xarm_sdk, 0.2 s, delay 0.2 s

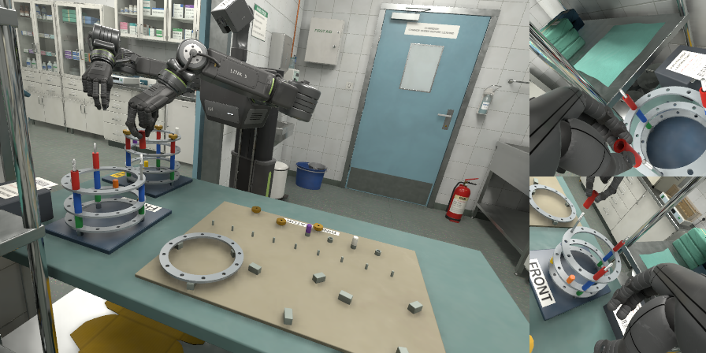R 578 -1 259, 0 0 -100, 65 76 0, 30, tips 12 18 105, 20 61 105, 6 60 105, -8 34 55, -18 33 50. L 612 259 238, 0 -16 -99, -100 0 0, 6, tips 12 -30 104, 19 -48 105, 6 -49 105, -9 -36 47, -18 -35 43. Base. Camera 969 882 400, -76 -56 -33, -62 77 13
right.set_servo_cartesian([577.9, -1.0, 259.0, -179.9, 0.0, 139.8])
right.set_gripper_position(315)
right.move_thumb(12.3, 18.0, 104.8)
right.move_index(20.1, 60.7, 105.4)
right.move_middle(5.6, 60.3, 105.3)
right.move_ring(-8.1, 33.8, 55.2)
right.move_little(-18.2, 33.3, 50.0)
left.set_servo_cartesian([612.5, 259.4, 238.4, 179.8, -9.1, -89.9])
left.set_gripper_position(64)
left.move_thumb(12.5, -29.8, 104.0)
left.move_index(19.4, -47.7, 105.2)
left.move_middle(5.5, -49.3, 104.7)
left.move_ring(-8.9, -35.8, 46.8)
left.move_little(-18.3, -34.9, 42.8)
base.move(0.0, 0.0, 0.0)

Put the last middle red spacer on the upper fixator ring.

right.set_servo_cartesian([577.4, -0.1, 259.3, -179.9, 0.0, 139.8])
right.set_gripper_position(317)
right.move_thumb(12.4, 18.6, 104.8)
right.move_index(19.4, 60.2, 105.9)
right.move_ring(-8.1, 33.8, 55.3)
right.move_little(-18.1, 33.3, 50.0)
left.set_servo_cartesian([613.7, 257.1, 234.3, 180.0, -9.1, -90.1])
left.set_gripper_position(0)
left.move_thumb(14.4, -38.9, 101.0)
left.move_index(18.4, -40.9, 102.3)
left.move_middle(5.3, -44.9, 102.9)
left.move_ring(-9.1, -36.0, 46.5)
left.move_little(-17.9, -34.9, 42.7)
